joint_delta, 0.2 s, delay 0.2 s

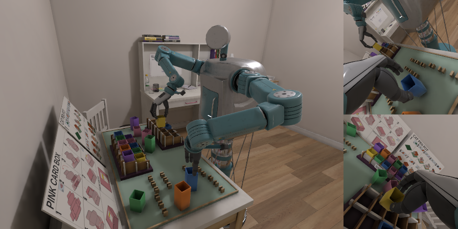R joints 118 13 -115 121 59 -71 111, 436 -5 173, 0 0 -100, 99 11 0, 39, tips 15 17 125, 24 71 125, 7 71 126. L joints 94 77 -101 88 128 -76 -96, 403 401 120, 0 -1 -100, 13 99 -1, 63, tips 15 -8 125, 23 -86 125, 7 -86 125. Torso joints 298. Base. Camera 651 943 564, -27 -89 -37, -96 28 2

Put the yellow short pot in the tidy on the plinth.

R466396523554477425612485t501509499i499496499m500495499 L501500499504495501505501t500501500i500500500m500500500 B500500500
